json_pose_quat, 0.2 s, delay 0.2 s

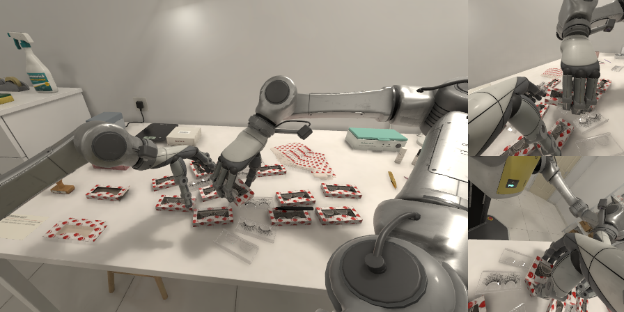R 403 -299 875, 11 0 -99, 0 100 0, 48, tips 13 18 134, 25 81 135, 6 82 135, -11 82 131. L 473 -241 876, -34 -33 -88, -46 88 -15, 104, tips 9 10 133, 25 -112 135, 6 -113 135, -11 -113 131. Camera 124 -59 1190, 67 -54 -51, -63 -78 0
{"right": {"position": [0.403, -0.299, 0.875], "rotation": [0.053, 0.001, 0.999, -0.002], "gripper": 0.048, "thumb": [0.013, 0.018, 0.134], "index": [0.025, 0.081, 0.135], "middle": [0.006, 0.082, 0.135], "ring": [-0.011, 0.082, 0.131]}, "left": {"position": [0.473, -0.241, 0.876], "rotation": [0.211, 0.214, -0.946, 0.126], "gripper": 0.104, "thumb": [0.009, 0.010, 0.133], "index": [0.025, -0.112, 0.135], "middle": [0.006, -0.113, 0.135], "ring": [-0.011, -0.113, 0.131]}}

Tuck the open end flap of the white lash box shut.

{"right": {"gripper": 0.033, "thumb": [0.012, 0.027, 0.133], "index": [0.024, 0.077, 0.135], "middle": [0.006, 0.079, 0.135], "ring": [-0.011, 0.080, 0.132]}, "left": {"position": [0.475, -0.241, 0.877], "rotation": [0.210, 0.214, -0.946, 0.125]}}
